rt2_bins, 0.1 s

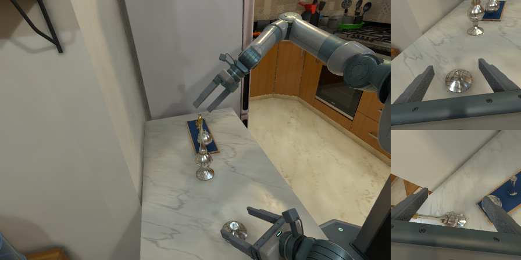R 547 -535 258, 73 -13 -67, -61 -55 -56, 128. L 615 -115 73, 29 -84 -45, -95 -32 0, 104. Base. Camera 823 232 667, -24 -81 -54, -94 34 -9

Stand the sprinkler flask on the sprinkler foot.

0 127 124 120 135 134 120 0 128 128 128 128 128 128 48 128 128 128
